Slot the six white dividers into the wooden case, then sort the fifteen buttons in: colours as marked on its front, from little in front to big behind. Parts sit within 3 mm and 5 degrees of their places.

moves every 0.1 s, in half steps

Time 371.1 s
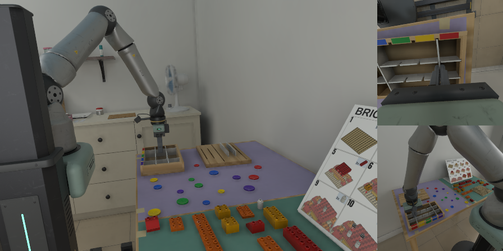C512 R461586523500600500485500599002e423451494

R500502500500500500513
hold
hold
hold
R500490500
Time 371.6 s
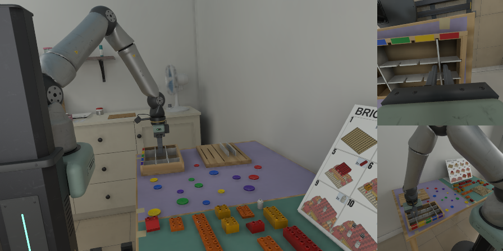C512 R461586523500600500485500599015e423451494

R500474500
R509462499
R525458498500496500500
R539466498500486500500
R549482499500474500500
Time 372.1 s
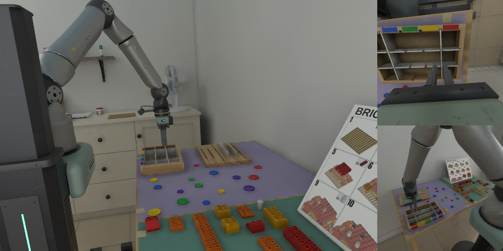C512 R467577522500600500478500598015e423446490

R552494499500466500500
R552500499500464500500
R551500497500462500500
R551500497500462500500
R551498497500464500500
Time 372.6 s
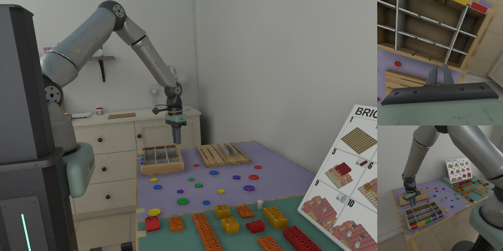C512 R482577522500600500446500584015e433449487

R552498499500464500500
R554500498500464500500
R551500497500462500500
R551500497502462499500
R551500497502464499500
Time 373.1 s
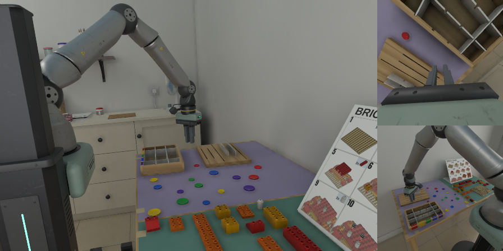C512 R496577521500600500420500559015e444453483

R553500496500464500500
R552498499500464500500
R551498497500464500500
R551500497499464498500
R552500499499462498500
